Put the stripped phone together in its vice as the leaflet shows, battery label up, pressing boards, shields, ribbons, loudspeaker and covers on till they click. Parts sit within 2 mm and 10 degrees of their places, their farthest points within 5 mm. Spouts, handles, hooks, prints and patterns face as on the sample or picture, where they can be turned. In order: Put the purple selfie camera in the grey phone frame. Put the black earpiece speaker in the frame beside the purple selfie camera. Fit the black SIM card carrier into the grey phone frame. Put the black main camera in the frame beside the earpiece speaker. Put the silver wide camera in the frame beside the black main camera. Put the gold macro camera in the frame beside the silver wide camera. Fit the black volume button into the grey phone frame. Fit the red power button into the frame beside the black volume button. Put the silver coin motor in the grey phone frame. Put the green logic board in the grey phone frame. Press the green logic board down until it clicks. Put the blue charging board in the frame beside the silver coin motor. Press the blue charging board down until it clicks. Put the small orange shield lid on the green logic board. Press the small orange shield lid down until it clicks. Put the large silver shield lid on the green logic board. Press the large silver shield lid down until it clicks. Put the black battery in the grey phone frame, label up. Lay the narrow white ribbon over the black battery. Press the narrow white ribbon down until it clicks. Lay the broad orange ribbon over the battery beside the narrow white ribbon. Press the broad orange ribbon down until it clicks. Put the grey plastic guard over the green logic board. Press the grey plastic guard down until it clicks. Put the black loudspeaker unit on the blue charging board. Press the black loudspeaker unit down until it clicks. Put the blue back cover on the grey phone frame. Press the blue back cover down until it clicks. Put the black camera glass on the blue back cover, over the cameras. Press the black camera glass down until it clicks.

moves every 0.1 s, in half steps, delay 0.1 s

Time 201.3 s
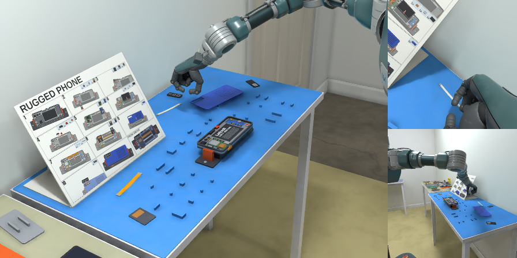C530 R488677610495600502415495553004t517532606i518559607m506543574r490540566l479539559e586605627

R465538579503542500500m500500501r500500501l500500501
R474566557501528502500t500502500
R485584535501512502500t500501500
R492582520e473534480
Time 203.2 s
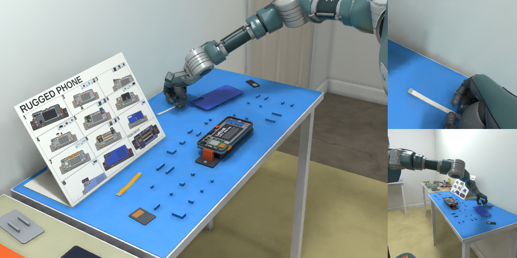C530 R478701631494600505436493577004t517533606i518561608m506543574r490540566l479539560e571616617

hold
hold
Rt500504500i500495500
hold
Ri500495500
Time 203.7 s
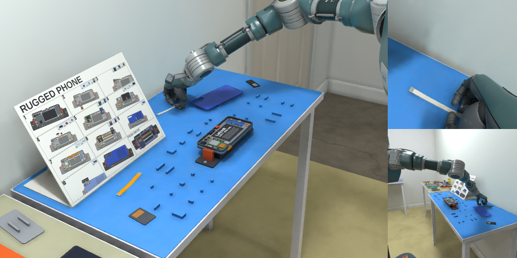C530 R478702631494600504436493577003t517534606i518560608m506543574r490540566l479539560e571616617

Ri500495500
hold
Rt500498500i500499499
R503504498t501500499i501498498m500500498r500500497l500500498
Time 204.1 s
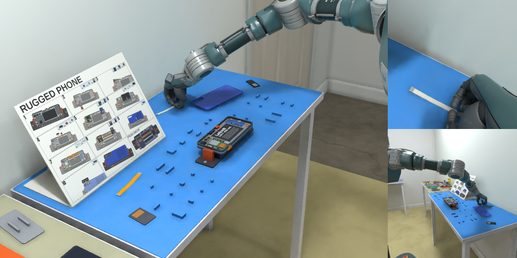C530 R478702631494600505436493577000t517537606i519555608m506543574r490540566l479539560e571616617

Rm500500497l501500497
Rt500502499i500497499m500500497r500500497
Rt500502500m500500497r500500497l501501497
Rm500500497r500500497
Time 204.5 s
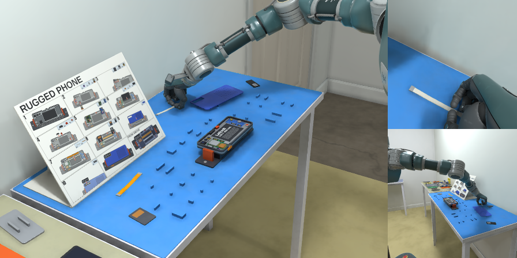C530 R478702631494600505436493577000t518536605i519555607m506543571r490540563l479539557e571617617

Rm500500497l500500498
Rr500501498l500501498
R503488498m500501498
R504460495
